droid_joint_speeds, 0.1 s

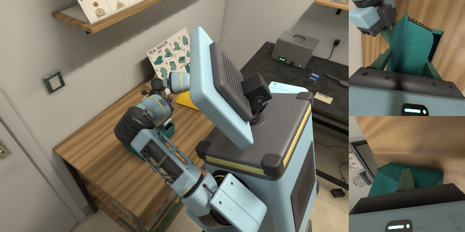R joints 104 19 -98 44 137 -61 8, 656 -81 859, 0 70 -71, -1 -71 -70, 0. L joints 139 1 -126 94 81 -42 7, 548 -61 929, 44 -22 -87, -89 1 -45, 82. Torso joints 421. Base. Camera 1 549 1802, 40 -57 -72, -81 -58 1

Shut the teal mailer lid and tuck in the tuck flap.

[0.00, -0.01, 0.00, -0.03, 0.00, -0.02, -0.01, 1.00, -0.32, 0.10, 0.34, -0.48, 0.98, -0.43, -1.04, 0.35, -0.001, 0.000, 0.000, 0.00]
